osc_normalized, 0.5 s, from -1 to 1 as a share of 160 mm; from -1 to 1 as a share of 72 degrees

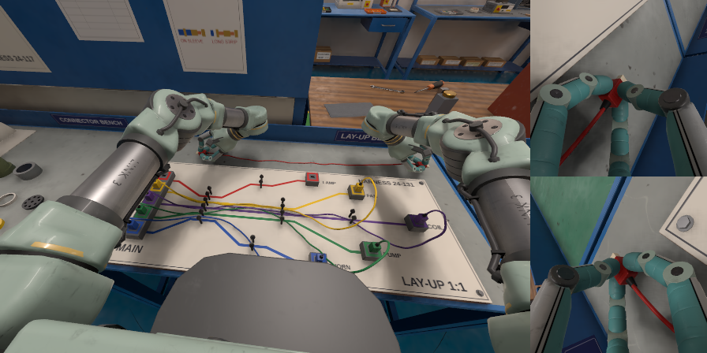R 634 -464 862, -6 -81 -59, 5 58 -81, 9, tips 0 -7 145, 14 6 146, -15 7 146. L 628 285 855, -1 81 -59, 0 59 81, 10, tips 0 7 145, 15 -7 145, -13 -6 146. Base. Camera 107 7 1340, 65 7 -75, 10 -99 0

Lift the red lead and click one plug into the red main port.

[-0.222, 0.054, 0.626, 0.018, -0.002, 0.004, 1.00, 0.000, 0.000, 0.000, -0.008, 0.003, -0.006, 0.000, 0.000, 0.000, -0.191, 0.002, 0.441, -0.039, 0.036, -0.039, 1.00, 0.000, 0.000, 0.000, 0.000, 0.000, 0.000, 0.000, 0.000, 0.000, 0.000, 0.000, 0.000]
